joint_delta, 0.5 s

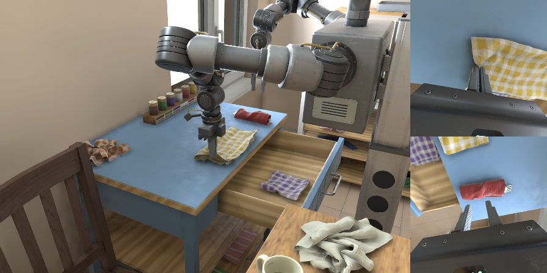R joints 114 33 -113 127 -70 10 92, 433 -219 911, 0 1 -100, 100 0 0, 32. L joints 102 29 -124 123 -58 -5 -1, 424 201 796, -1 -6 -100, 0 -100 6, 2. Torso joints 656. Base. Camera -116 1179 1385, 46 -78 -43, -87 -50 -1

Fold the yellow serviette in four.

R500499500499500500500500 L540481530519479543545498 B500500500
